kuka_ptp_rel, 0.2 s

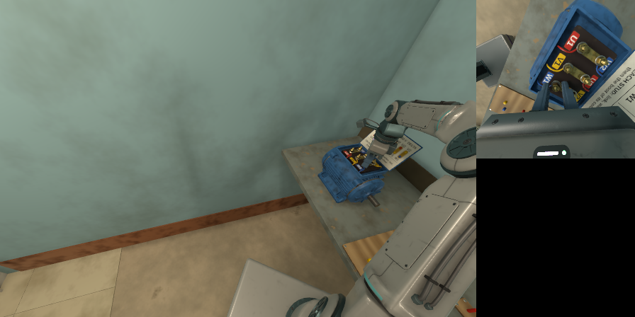R joints 25 41 26 79 -19 64 -70, 647 -99 210, 0 -1 -100, 96 -28 1, 22. Torso joints 547. Base. Camera -2 181 750, 64 26 -73, 38 -92 0

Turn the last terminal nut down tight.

PTP_REL {A1 3.12, A2 1.31, A3 5.45, A4 -0.14, A5 -4.16, A6 1.12, A7 -23.27}
